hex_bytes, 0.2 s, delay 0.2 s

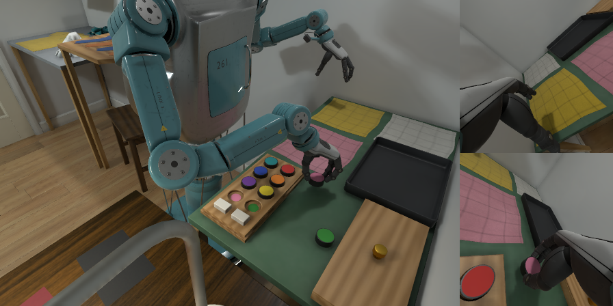R 238 500 556, 0 100 0, 100 0 9, 35, tips 15 21 124, 21 71 126, 4 71 125. L 408 408 1052, 0 100 0, -84 0 54, 96, tips 15 12 123, 21 -106 124, 4 -106 125. Base. Camera 552, 0 60 80, 100 1 0

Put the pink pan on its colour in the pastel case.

76364C8047F67FE7E3CAD80480E7FD800800800800800800800800800800800800000800800800800800800800800800800800800
